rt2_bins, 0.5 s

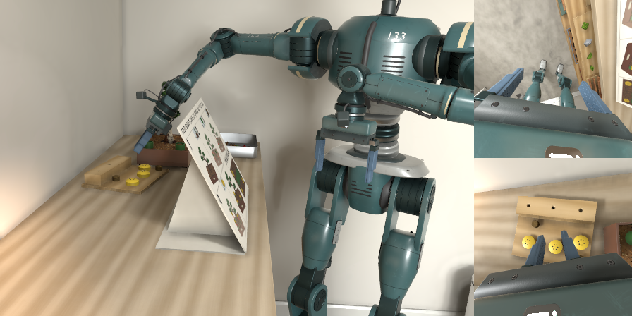R 386 -584 957, 40 -39 -83, -71 -70 -2, 32. L 360 58 1019, 0 0 -100, 0 -100 0, 110. Base. Camera 1340 447 1317, -79 -55 -26, -58 81 5

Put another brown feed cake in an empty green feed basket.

0 179 132 108 116 121 127 179 128 128 128 128 128 128 0 128 128 128
